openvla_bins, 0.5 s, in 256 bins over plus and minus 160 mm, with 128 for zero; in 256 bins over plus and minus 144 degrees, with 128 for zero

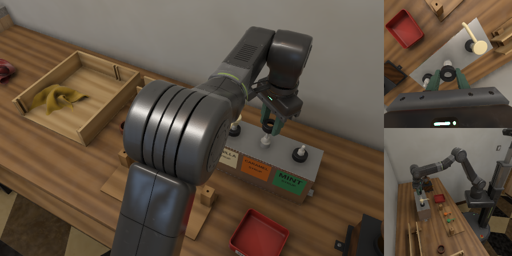R 202 -8 775, 1 65 76, -47 -67 58, 37. Camera 805, -1 -65 -76

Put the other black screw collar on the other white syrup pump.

128 143 145 128 128 128 77
